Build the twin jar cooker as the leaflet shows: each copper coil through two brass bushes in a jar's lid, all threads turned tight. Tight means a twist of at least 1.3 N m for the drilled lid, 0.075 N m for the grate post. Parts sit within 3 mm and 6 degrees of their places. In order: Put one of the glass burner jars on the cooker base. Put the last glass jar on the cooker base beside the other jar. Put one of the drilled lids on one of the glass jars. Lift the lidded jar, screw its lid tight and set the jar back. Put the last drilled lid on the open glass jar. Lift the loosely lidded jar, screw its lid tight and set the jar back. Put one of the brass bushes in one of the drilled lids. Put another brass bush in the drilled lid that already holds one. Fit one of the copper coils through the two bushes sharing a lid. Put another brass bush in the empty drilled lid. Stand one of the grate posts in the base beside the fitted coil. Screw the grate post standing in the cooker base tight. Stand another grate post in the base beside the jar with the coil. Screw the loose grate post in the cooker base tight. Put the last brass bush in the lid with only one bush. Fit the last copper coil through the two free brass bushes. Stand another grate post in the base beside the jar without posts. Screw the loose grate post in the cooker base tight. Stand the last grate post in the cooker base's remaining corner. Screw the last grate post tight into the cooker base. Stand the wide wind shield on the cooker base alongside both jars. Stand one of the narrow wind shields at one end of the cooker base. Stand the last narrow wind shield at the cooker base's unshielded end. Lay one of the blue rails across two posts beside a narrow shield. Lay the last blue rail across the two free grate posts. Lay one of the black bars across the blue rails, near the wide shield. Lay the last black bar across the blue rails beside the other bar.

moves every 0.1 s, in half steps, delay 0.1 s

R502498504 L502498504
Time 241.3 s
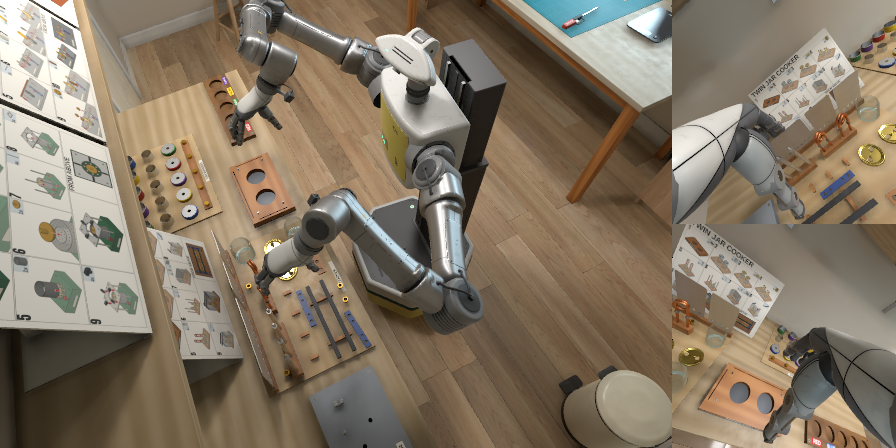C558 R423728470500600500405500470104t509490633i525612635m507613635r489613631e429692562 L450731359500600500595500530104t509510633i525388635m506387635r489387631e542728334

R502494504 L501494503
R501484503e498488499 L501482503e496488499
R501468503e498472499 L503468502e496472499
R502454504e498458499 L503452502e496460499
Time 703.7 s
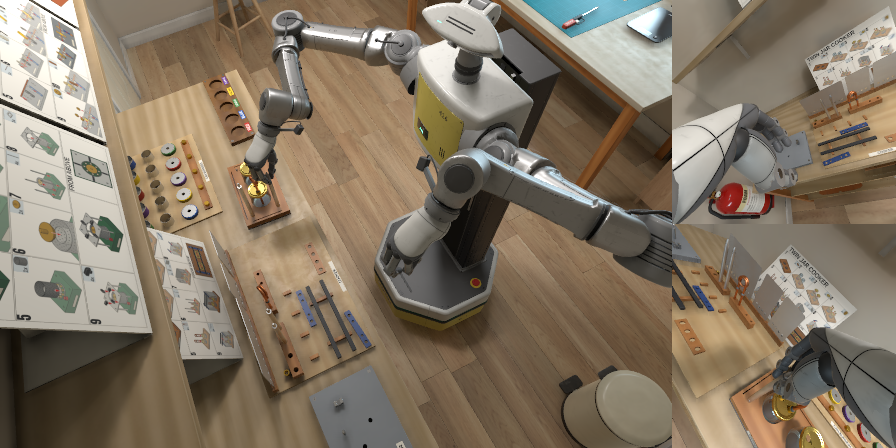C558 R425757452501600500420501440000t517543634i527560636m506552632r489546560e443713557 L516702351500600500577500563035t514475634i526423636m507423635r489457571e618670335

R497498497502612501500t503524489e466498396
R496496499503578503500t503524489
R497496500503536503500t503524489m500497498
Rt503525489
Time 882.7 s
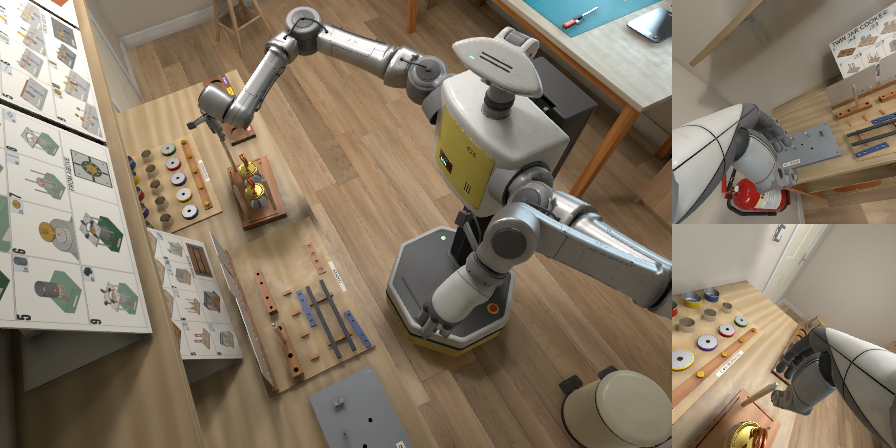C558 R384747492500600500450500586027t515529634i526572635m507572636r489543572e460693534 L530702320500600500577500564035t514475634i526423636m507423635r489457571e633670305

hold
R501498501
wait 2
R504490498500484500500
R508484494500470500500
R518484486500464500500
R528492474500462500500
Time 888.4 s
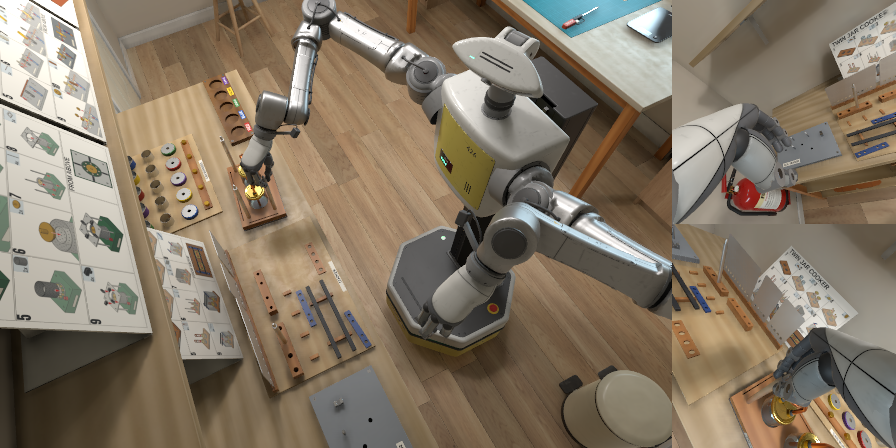C558 R422757450500600500435500424003t517541634i525561636m506559635r489543568e471693551 L530702320500600500577500564035t514475634i526423636m507423635r489457571e633670305

Rt502518494r500500497
Rt501518494r500500497
Rt501518493r500501497
Rt502519493i498490496m500494497r500501497
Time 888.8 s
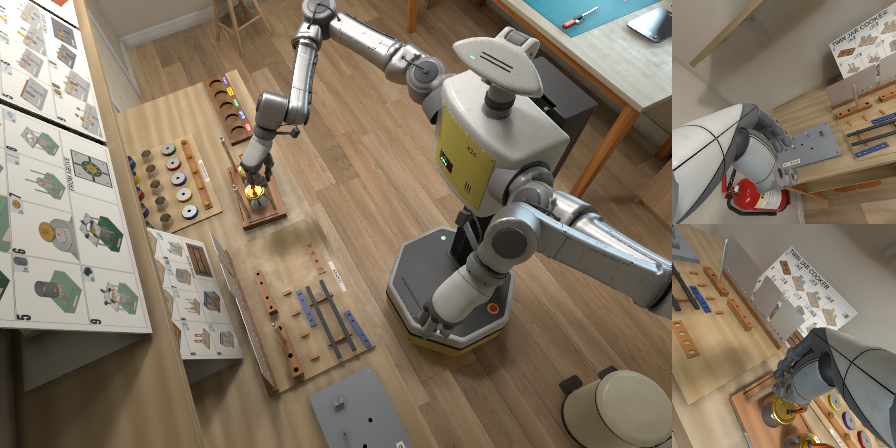C558 R422757450500600500435500424003t517540634i525560635m506558635r489544565e471693551 L530702320500600500577500564035t514475634i526423636m507423635r489457571e633670305

R503496500500504500500t502522491i498489495m500493496r500501497
R501496499500526500500t502524490i497487495m500492496r500501497
R501496499500550500500t502524490r500501498e486506485
R501496499500564500500t502524490r500501499
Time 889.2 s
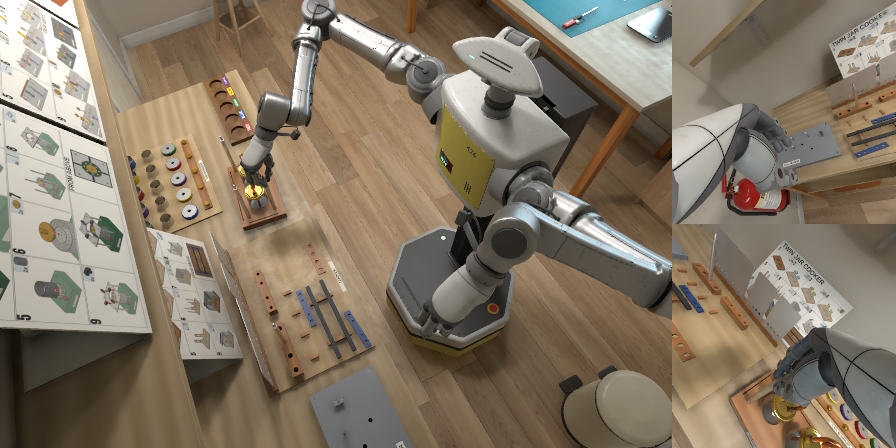C558 R422757450500600500423500436002t517541634i526560635m506558634r489545561e470694550 L530702320500600500577500564035t514475634i526423636m507423635r489457571e633670305

R501496499500566500500t502523490r500501499
R501498499500566500500t502524490
R500498500501562501500t502524490m500491495
R500498500501542501500t502524490i498490495m500490495
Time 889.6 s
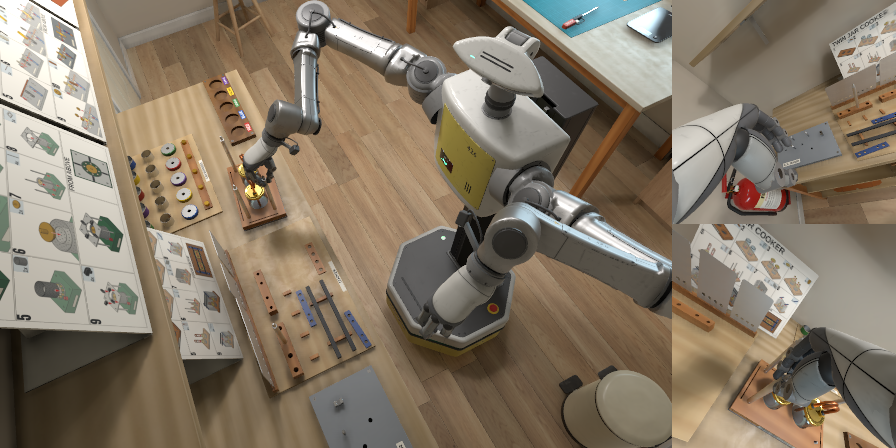C558 R422757449500600500403500476002t517541634i525558635m506560635r489546560e465697544 L530702320500600500577500564035t514475634i526423636m507423635r489457571e633670305

Rt501524490i498490496
R500498503t501524490
Rt501524490
R500498503500506500500t501524490i497491496
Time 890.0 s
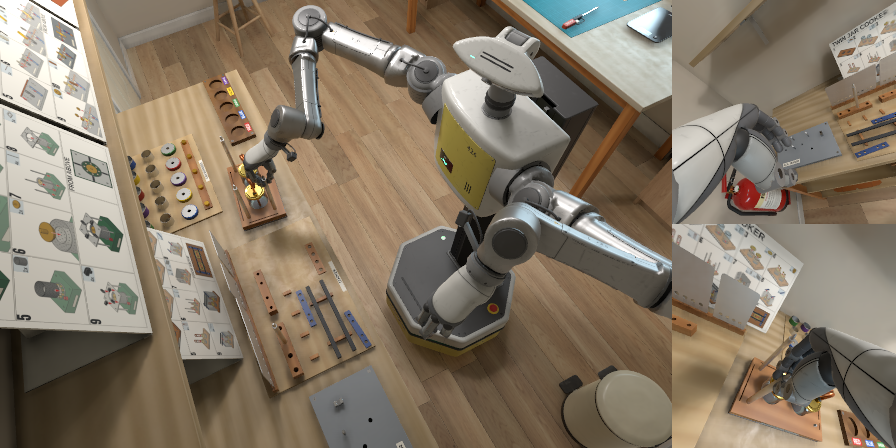C558 R422757449500600500401500483002t517541634i526558635m507560635r489546560e464697542 L530702320500600500577500564035t514475634i526423636m507423635r489457571e633670305

R500498503500526500500t501524490
R499498501500550500500t501524490e475500459
R500498500500564500500t501524490
R499498501500568500500t502524490m499488494
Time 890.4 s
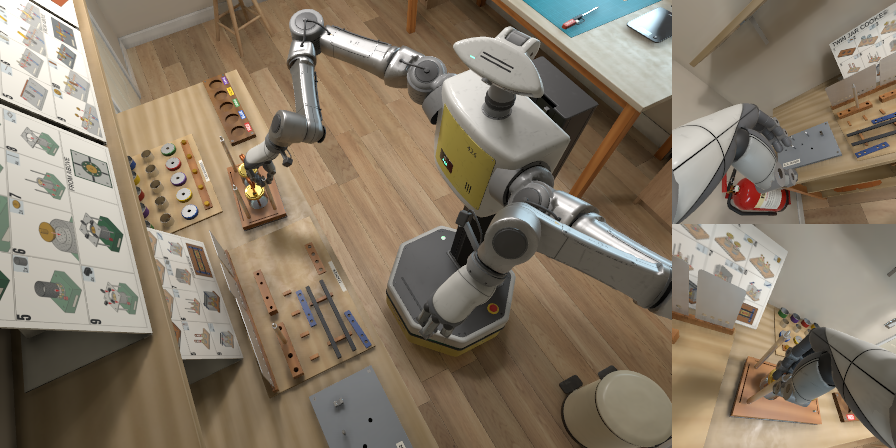C558 R422757449500600500401500511002t517541634i526557635m507561635r489546560e460698535 L530702320500600500577500564035t514475634i526423636m507423635r489457571e632671305

R500498503500568500500t501524490
R500498503501562499500t501524490i498493497
R500498506503540500500t501524490i498495498m498486493
Rt501524490
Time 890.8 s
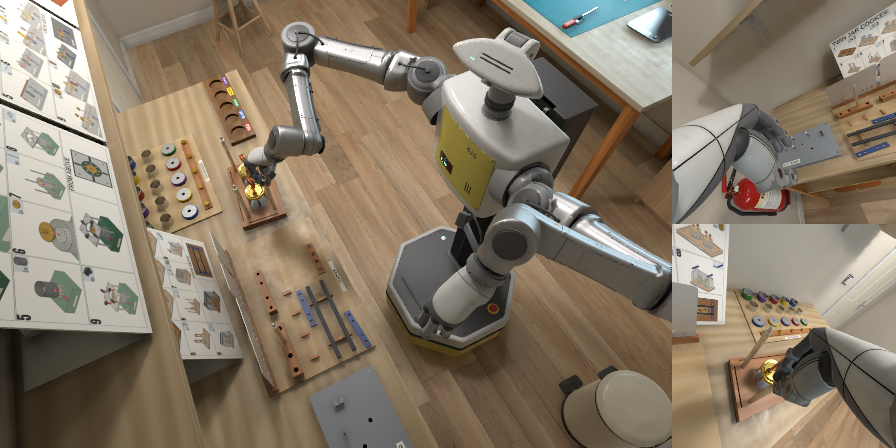C558 R422757449500600500413500549001t517541634i525555634m507562636r489546560e455700525 L530702319500600500577500564035t514475634i526423636m507423635r489457571e632670305

Rt501523490
R501498508500502500500t501523490
Rt501522491
Rt501522491m501486493
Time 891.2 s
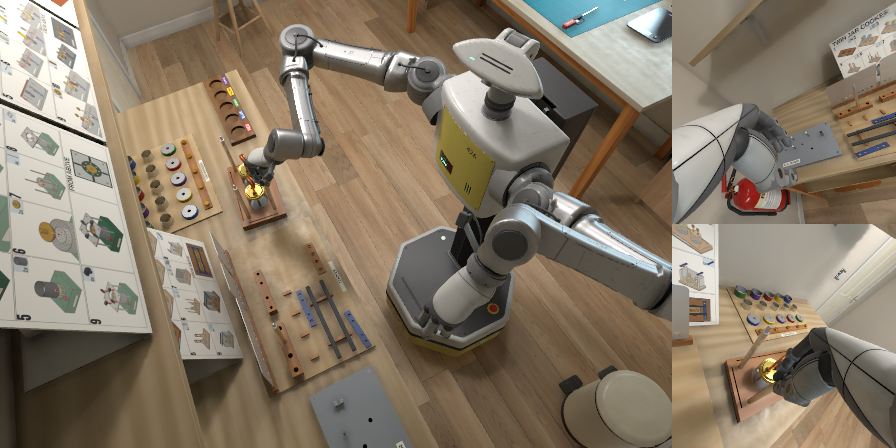C558 R422757449500600500414500550000t517542634i525556634m505561635r489546560e455700525 L530702319500600500577500564035t514475634i526423636m507423635r489457571e633670305

R501498508500504500500t501522491e500490497
R502498507500524500500t500522491e494476476 Le497500497
R500498506500546500500t500522491m499487494e489462455
R500498506500558500500t500523491e488454447
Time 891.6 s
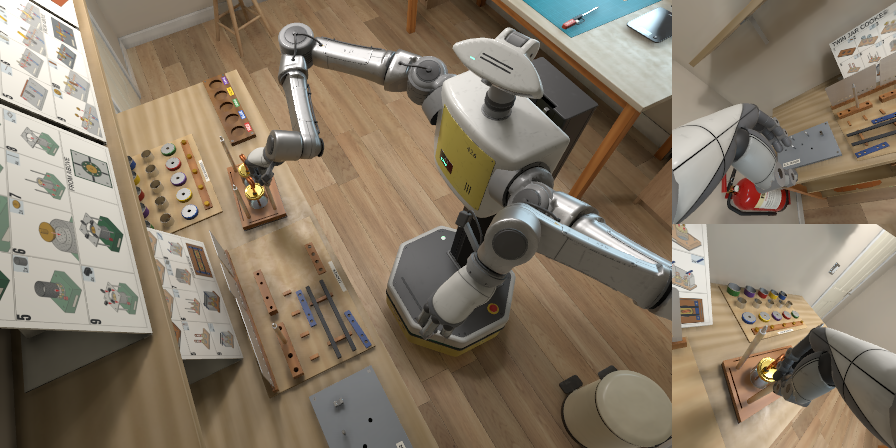C558 R422757449500600500423500563001t517542634i525555634m507562636r489546560e454695520 L530702320500600500577500564035t514475634i526423636m507423635r489457571e633669306

R502498507500556500500t500522491m499484492e491458450
R501498508501536499500t500522491i499497499
R502498510501516499500t500522491m500483491
Rt500522491
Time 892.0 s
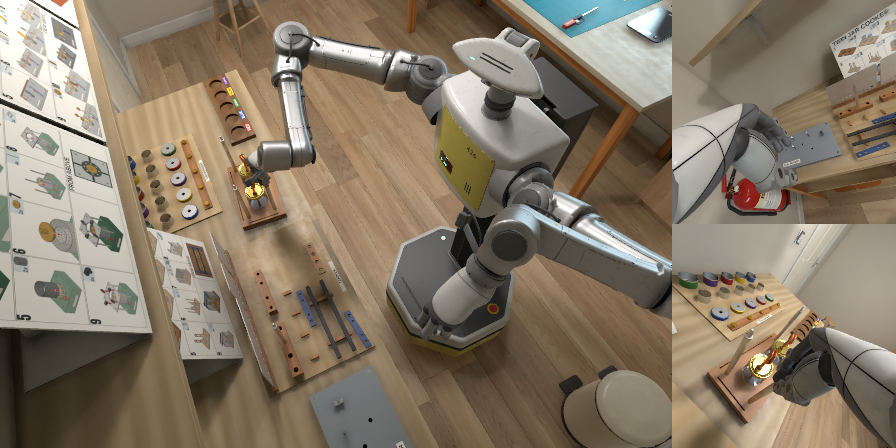C558 R422757449500600500442500581000t517542634i525554634m507562636r489546560e453690514 L530702319500600500577500564035t514475634i526423636m507423635r489457571e633669306

Rt500522490i499499499m499485492
Rt500517494m498489495
Rt500506498i499500500m499496498
Rt500499500i500500501m500499500
Ri500501500m501500500
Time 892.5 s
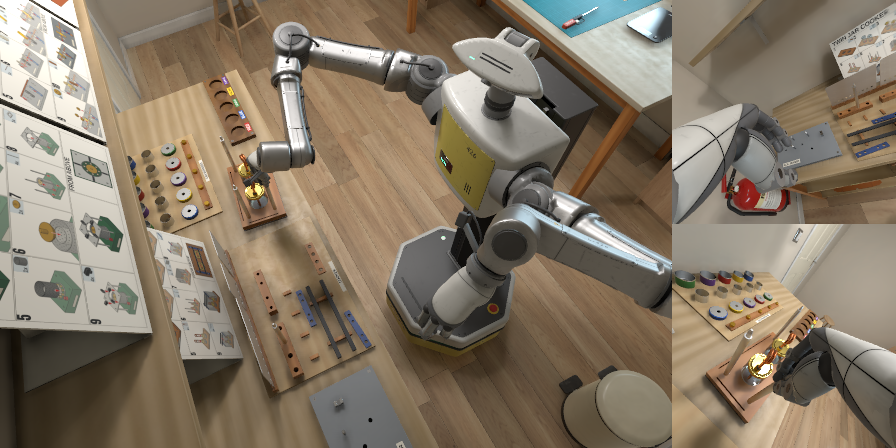C558 R422757449500600500442500581002t517541634i525554634m507564636r489546560e453690514 L530702319500600500577500564035t514475634i526423636m507423635r489457571e633669306

Rt500499500m501501500
R503498508i500503500
Rt500498499i500505500m500503499
Rt499494500i501512501m499506499r500499503
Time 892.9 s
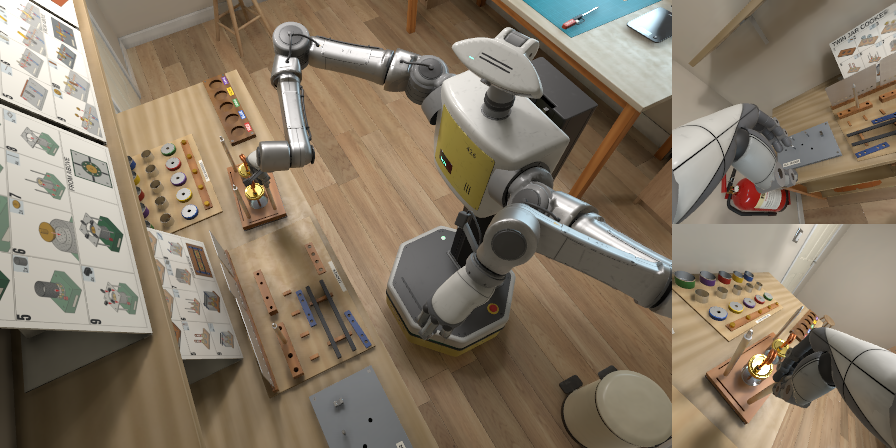C558 R421757449500600500442500582006t517539634i525556634m508565636r489546560e453690514 L529702319500600500577500564035t514475634i526423636m507423635r489457571e633669306

Rt498490500i501516501m499508500r500499506
Rt499491500i500515501m499505500r500499507
Rt499496500i499506501m499501500r500499506
Ri499500500r500499505
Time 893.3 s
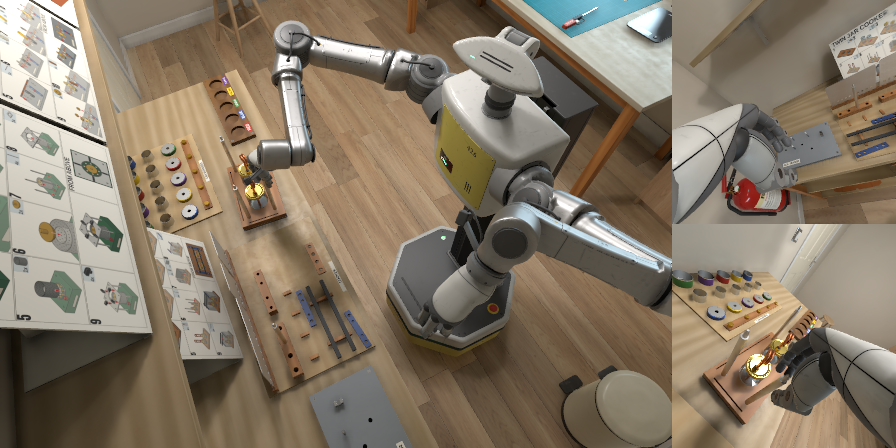C558 R422757450500600500442500582029t515529634i526574635m507573636r489545568e453690514 L530702320500600500577500564035t514475634i526423636m507423635r489457571e633669306

Rt500501500i500498500r500499503
Rr500499502
hold
hold
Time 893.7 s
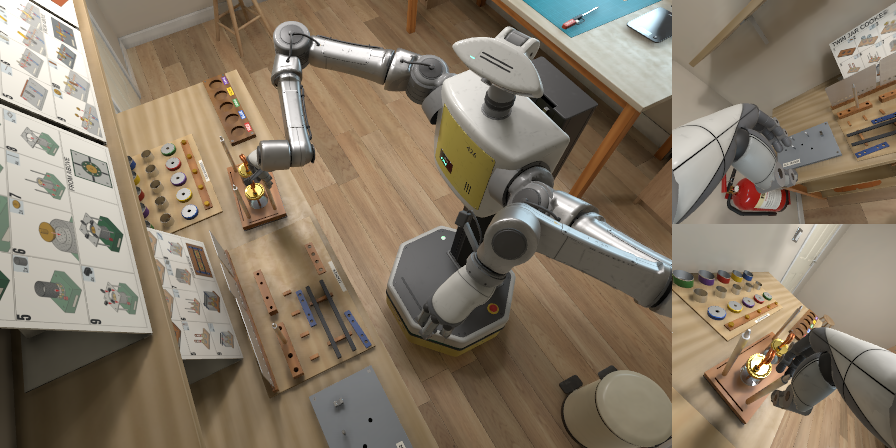C558 R422757449500600500442500582027t515529634i526572635m507572636r489543571e453690514 L530702320500600500577500564035t514475634i526423636m507423635r489457571e633669306

R501498501e501490496
R501490501e503482497
R501478501e504476496
R503462503e508460497
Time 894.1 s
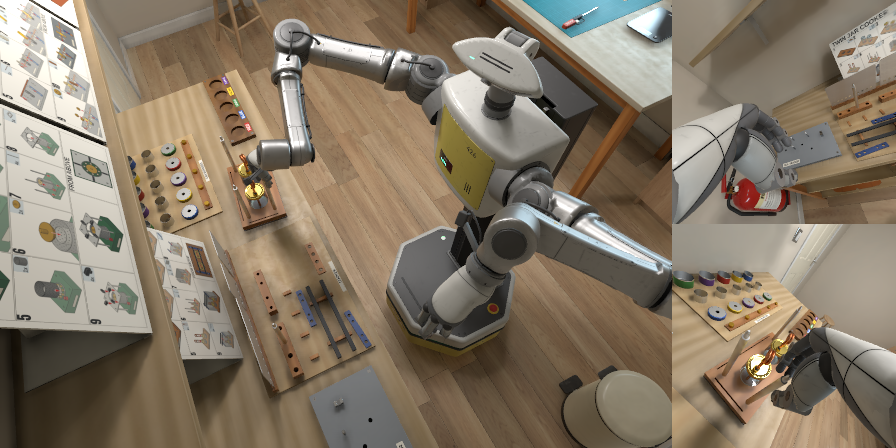C558 R422756449500600500442500582027t515529634i526572635m507572636r489543571e453688514 L530702320500600500577500564035t514475634i526423636m507423635r489457571e633670305

R503452503e512448495
R501452501e514446493
R501462501e512454492
R500478503e507474495
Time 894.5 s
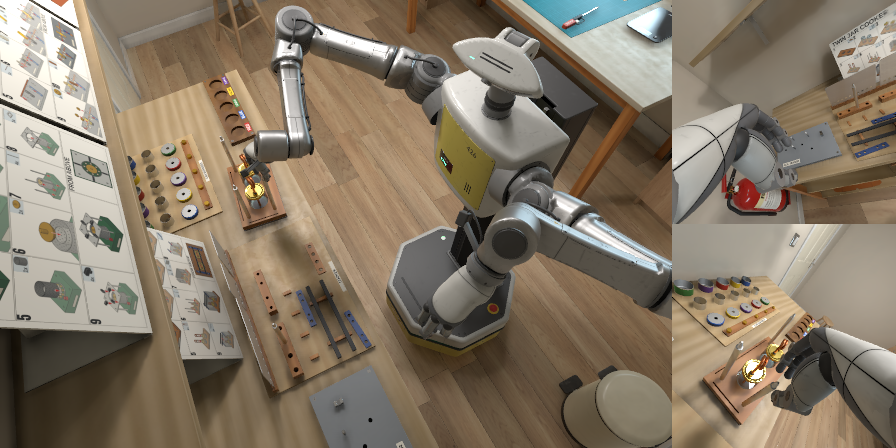C558 R422747449500600500442500582027t515529634i526572635m507572636r489543571e456676513 L530702320500600500577500564035t514475634i526423636m507423635r489457571e633670305

R500492503e501492496
Re500498497
hold
hold
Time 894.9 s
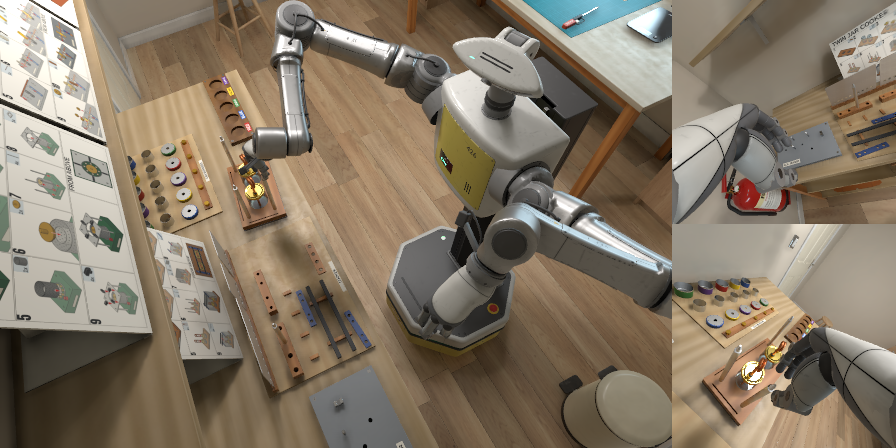C558 R422746449500600500442500582027t515529634i526572635m507572636r489543571e457675512 L530702320500600500577500564035t514475634i526423636m507423635r489457571e633670305

R505486483500492500500e502484486
R506472463500482500500e505468470
R510456440499474501500e505464459
R512450426499468501500e502472456
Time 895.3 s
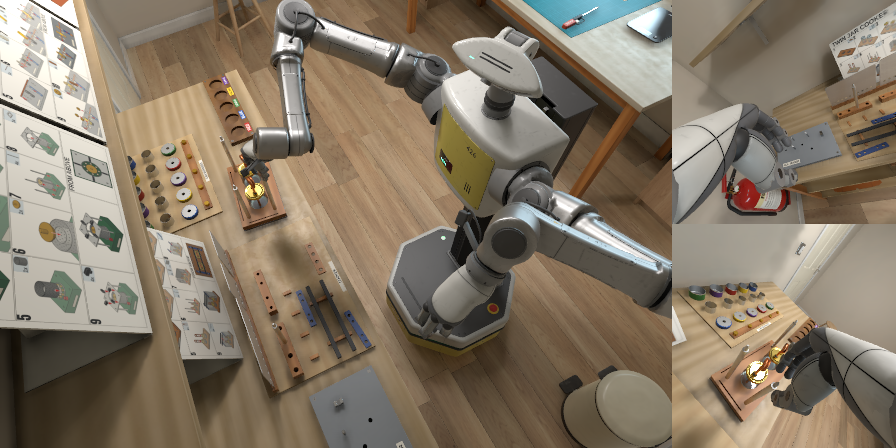C558 R423741442500600500434500575027t515529634i526572635m507572636r489543571e458670508 L530702320500600500577500564035t514475634i526423636m507423635r489457571e633670305

R513450418500464500500e501476453
R512458417500462500500
R513466416500460500500
R515476417497460500500
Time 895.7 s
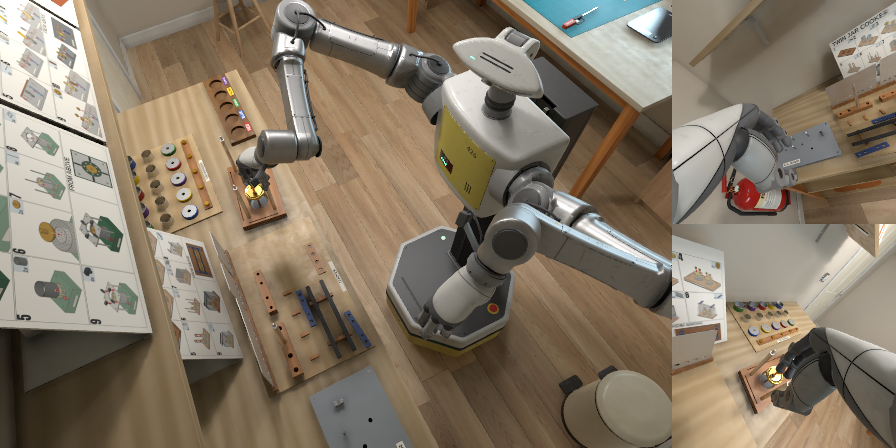C558 R425733425500600501416500555027t515529634i526572635m507572636r489543571e458666498 L530702320500600500577500564035t514475634i526423636m507423635r489457571e633670305

R513486418497462500500
R513492418499462501500
R512498417499462501500e497506449
R512500417497462500500e498506451
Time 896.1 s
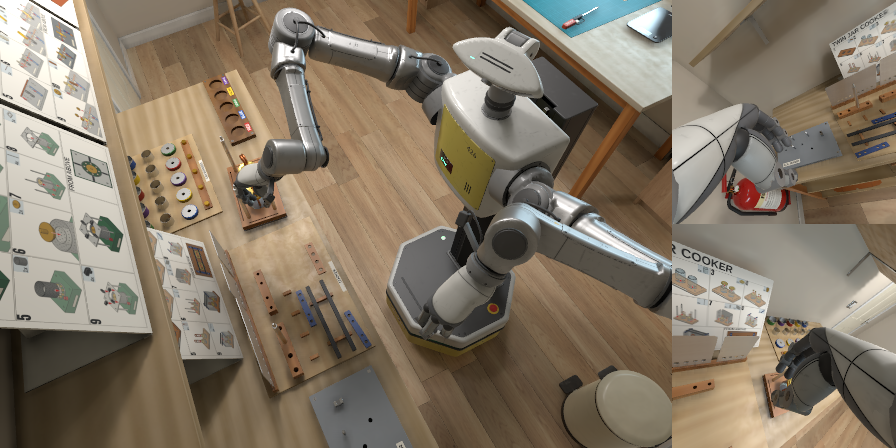C558 R427731407500600501405500530027t515529634i526572635m507572636r489543571e457666488 L530702320500600500577500564035t514475634i526423636m507423635r489457571e633670305

R512500417497462500500e494518452
R513498418497462500500e492526455
R513500418497462500500
R512500420497462500500
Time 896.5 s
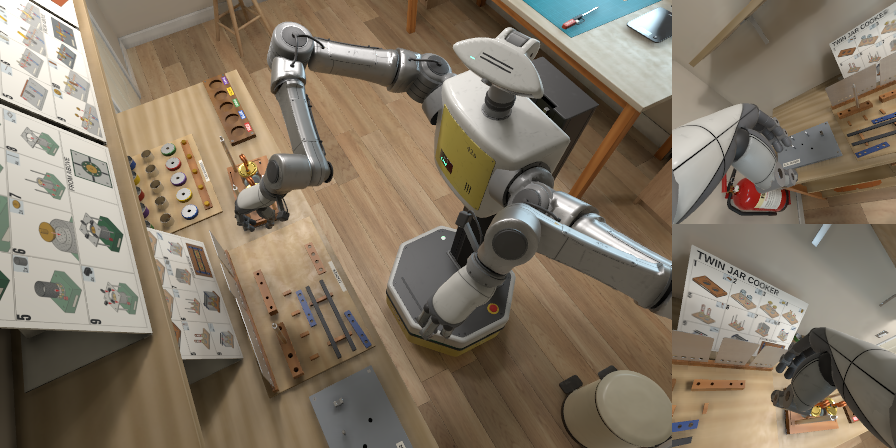C558 R430731392500600501400500507027t515529634i526572635m507572636r489543571e456668481 L530702319500600500577500564035t514475634i526423636m507423635r489457571e633669306

R512498417497462500500
R512500417497462500500
R513504416497462500500
R513508418497462500500e505520449
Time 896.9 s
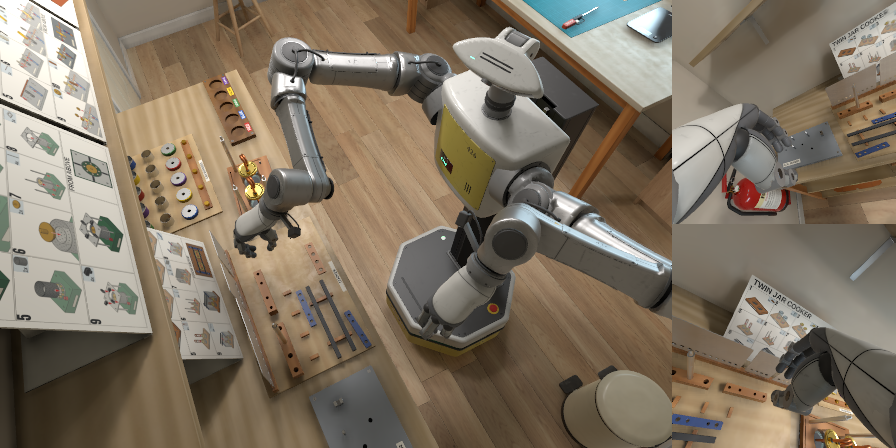C558 R432731372500600501403501477026t515529634i526572635m507572636r489543571e457673468 L530702319500600500577500564035t514475634i526423636m507423635r489457571e633669306

R513518418497462500500e507524447
R511528419497462500500e506532444
R511542419497462500500
R511552419497462500500
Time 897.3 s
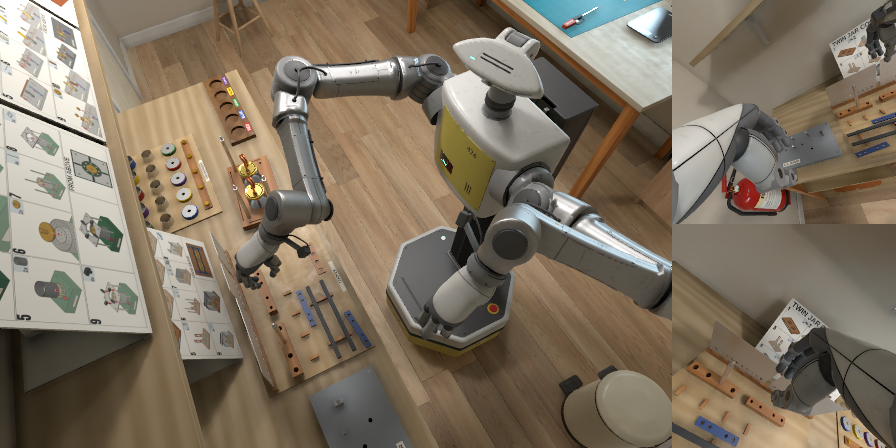C558 R435737354501600501413501451026t515529634i526572635m507572636r489543571e458678457 L530702319500600500577500564035t514475634i526423636m507423635r489457571e633670305

R512562423497464500500
R510562431497468500500
R508550448496476502500
R505532467496484502500
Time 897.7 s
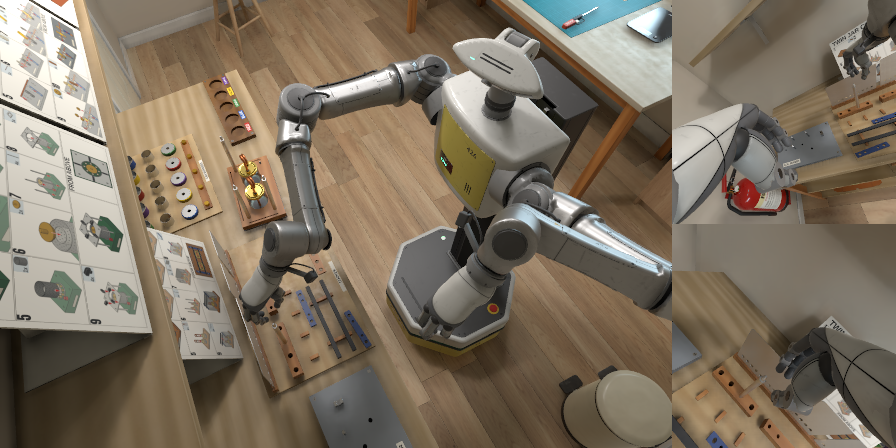C558 R437748339500600501426501433026t515529634i526572635m507572636r489543571e460689446 L530702319500600500577500564035t514475634i526423636m507423635r489457571e633670305

R505518486497492500500
R501506499
hold
R499498504499500501500
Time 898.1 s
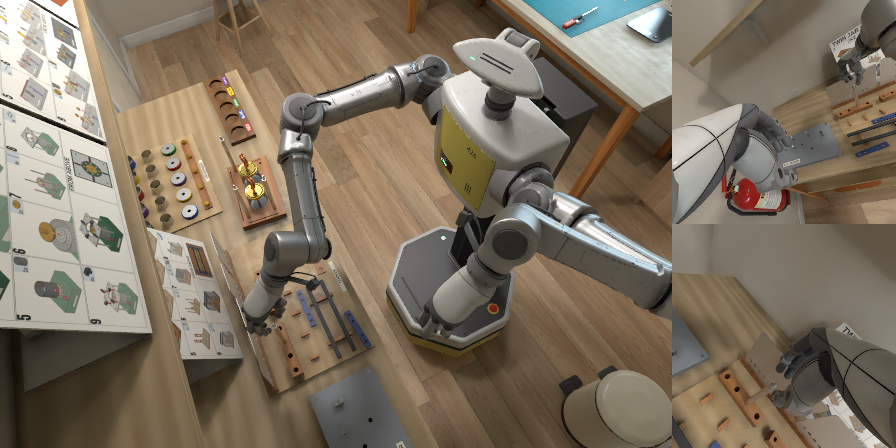C558 R437751337500600501428501430026t515529634i526572635m507572636r489543571e461691445 L530702320500600500577500564035t514475634i526423636m507423635r489457571e633670305

hold
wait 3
R502498504
R500498506
hold
